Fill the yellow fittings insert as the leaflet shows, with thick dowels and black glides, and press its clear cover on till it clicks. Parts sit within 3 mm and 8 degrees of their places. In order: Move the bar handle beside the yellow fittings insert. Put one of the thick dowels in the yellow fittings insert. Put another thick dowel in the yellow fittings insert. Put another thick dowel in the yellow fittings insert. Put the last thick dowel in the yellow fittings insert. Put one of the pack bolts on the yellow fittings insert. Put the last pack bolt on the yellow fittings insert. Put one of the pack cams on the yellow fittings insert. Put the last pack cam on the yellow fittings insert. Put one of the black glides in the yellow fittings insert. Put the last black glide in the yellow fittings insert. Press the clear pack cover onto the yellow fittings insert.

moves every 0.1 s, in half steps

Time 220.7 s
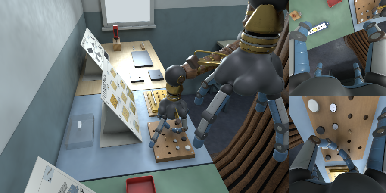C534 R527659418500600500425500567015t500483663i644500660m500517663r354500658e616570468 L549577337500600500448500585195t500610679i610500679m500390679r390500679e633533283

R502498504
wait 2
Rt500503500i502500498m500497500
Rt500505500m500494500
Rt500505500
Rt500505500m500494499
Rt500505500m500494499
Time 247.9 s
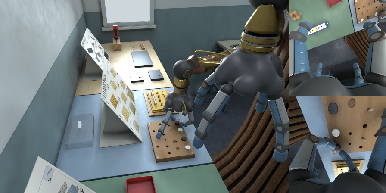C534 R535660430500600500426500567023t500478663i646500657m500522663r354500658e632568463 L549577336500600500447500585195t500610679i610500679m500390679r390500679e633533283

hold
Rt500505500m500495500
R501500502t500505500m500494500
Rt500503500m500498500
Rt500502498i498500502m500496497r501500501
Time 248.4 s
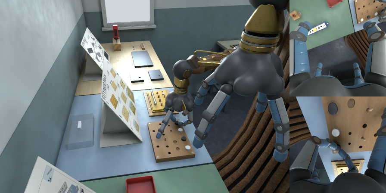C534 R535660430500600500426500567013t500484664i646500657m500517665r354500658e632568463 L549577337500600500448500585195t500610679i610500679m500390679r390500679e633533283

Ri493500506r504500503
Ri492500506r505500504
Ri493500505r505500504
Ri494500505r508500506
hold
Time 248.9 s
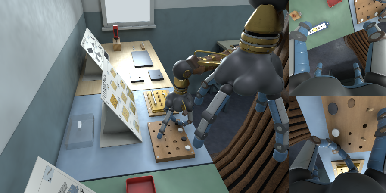C534 R535660430500600500426500567014t500483663i637500665m500517664r361500663e632568463 L549577337500600500448500585195t500610679i610500679m500390679r390500679e633533283

hold
R502496504i499500501r503500502
R502486504
R501476502i502500499
R501468502i503500498
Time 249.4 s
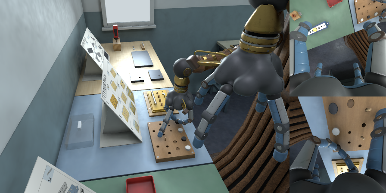C534 R535657430500600500426500567014t500483663i636500666m500517664r367500667e633568463 L549577337500600500448500585195t500610679i610500679m500390679r390500679e633533283

R499460516
R495458542500498500500
R491466570500496500500
R487480592501496497500
R485492602
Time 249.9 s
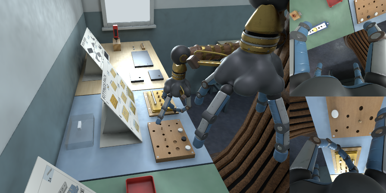C534 R533648444500600500424500565014t500483663i638500665m500517664r367500667e635567463 L549577336500600501448500585195t500610679i610500679m500390679r390500679e633533283

R484498604500498500500
R486498603500496500500
R485498602502496499500
R484498604502496499500e476506509
R486500603
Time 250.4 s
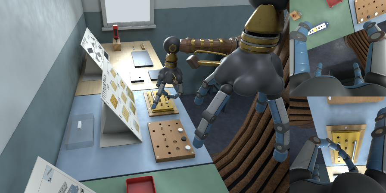C534 R528648472500600499422500562014t500483663i638500665m500517664r367500667e632568465 L549577337500600500447500585195t500610679i610500679m500390679r390500679e633533283

R487500601502498499500
R486500594502496499500
R488500585
R490502575501498502500
R491508561
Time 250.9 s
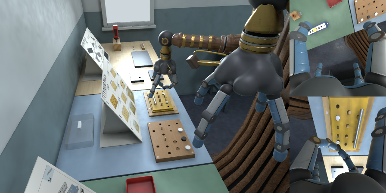C534 R524648496500600499420500560014t500483663i638500665m500517664r367500667e625570470 L549577337500600500448500585195t500610679i610500679m500390679r390500679e634533283

R493514547502498499500
R498518529
R500516513
R502512504
hold
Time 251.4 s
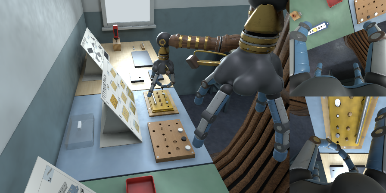C534 R523652503500600500420500560014t500483663i638500665m500517664r367500667e621570473 L549577337500600500448500585195t500610679i610500679m500390679r390500679e634533283

hold
hold
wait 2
R502502499
hold
hold
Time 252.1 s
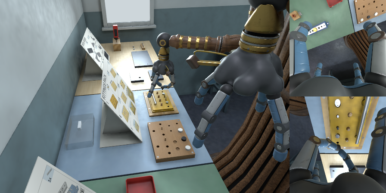C534 R523653503500600500420500560014t500483663i638500665m500517664r367500667e622570472 L549577337500600500448500585195t500610679i610500679m500390679r390500679e633533283

hold
R500508500
R500516500
R500516500
R501514502
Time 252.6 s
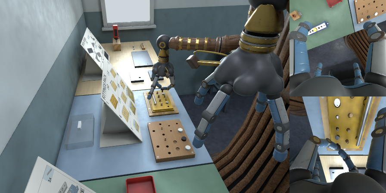C534 R522656503500600500420500560014t500483663i638500665m500517664r367500667e621570473 L549577337500600500448500585195t500610679i610500679m500390679r390500679e633533283

R503512501
R503510501
R501510502
R501510502
R501510502
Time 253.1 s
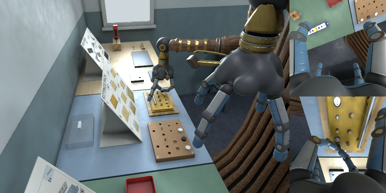C534 R523659503500600500420500560014t500483663i638500665m500517664r367500667e621570473 L549577337500600500448500585195t500610679i610500679m500390679r390500679e634533283

R503508501
R503504501
hold
hold
Rt500501499m501498499
R501500502t500499500m500499500
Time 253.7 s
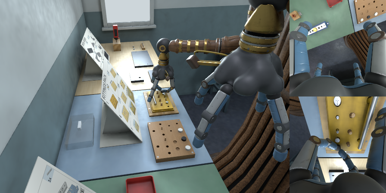C534 R523660503500600500420500560014t500483663i638500665m500517664r367500667e621570473 L549577337500600500448500585195t500610679i610500679m500390679r390500679e633533283

Rm500501500
Rt500498500m500502500
Rt500497500m500504500
Rt500496500i503500498m500505500r495500497
Ri505500495r492500494
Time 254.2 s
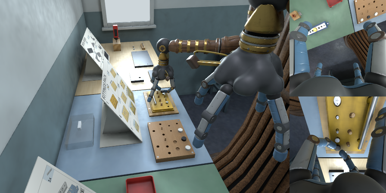C534 R523660503500600500420500560022t500479663i639500664m500521663r363500665e621570473 L549577337500600500448500585195t500610679i610500679m500390679r390500679e634533283

Ri506500495r491500493
Ri505500496r493500494
Rm500500499r495500496
Ri504500496
R503496501r499500499
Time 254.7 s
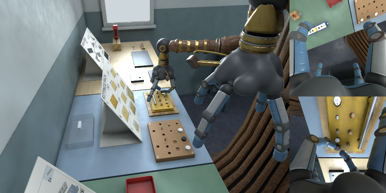C534 R523660503500600500420500560024t500478663i644500659m500522663r354500658e621570473 L549577337500600500448500585195t500610679i610500679m500390679r390500679e633533283

R503490501
R501480502
R503476488500496500500r499500499
R507476464500490500500
R513482437500486500500
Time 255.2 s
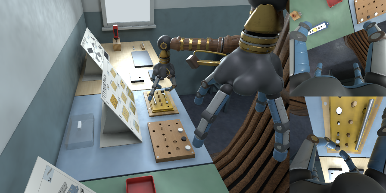C534 R524654497500600500417500556024t500478663i646500657m500522663r354500658e623570472 L549577337500600500448500585195t500610679i610500679m500390679r390500679e633533283

R514488416500482500500e526494479
R517494402498478501500e526494479
R516498400498476501500e525496486
R517500398500476500500e523496492
R516498400500478500500e517496494
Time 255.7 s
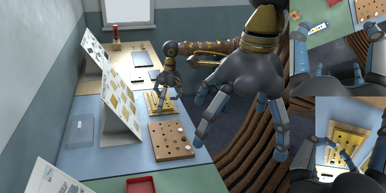C534 R528653470500600501407500537024t500478663i646500657m500522663r354500658e631569467 L549577336500600500447500585195t500610679i610500679m500390679r390500679e633533283

R518500399498478501500
R518500399497478499500
R518498399497476499500
R516498400498476501500
R516500400498478501500
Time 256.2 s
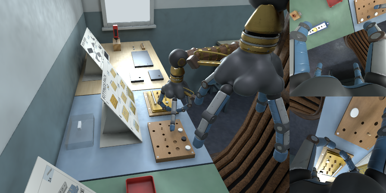C534 R533653441500600501401500515024t500478663i646500657m500522663r354500658e633568468 L549577336500600500448500585195t500610679i610500679m500390679r390500679e633533283

R518500399498478501500
R518498399498478501500
R515498403497478499500
R516500409497478499500e460506505
R513502419497480499500
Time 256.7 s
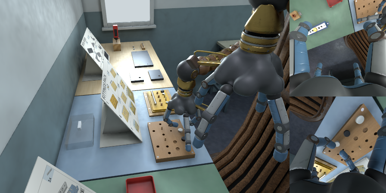C534 R537653416500600501400500496024t500478663i646500657m500522663r354500658e625570470 L549577337500600500448500585195t500610679i610500679m500390679r390500679e633533283

R510508431498484501500
R508514446496486502500
R508518465496490500500
R503520488
R500520500
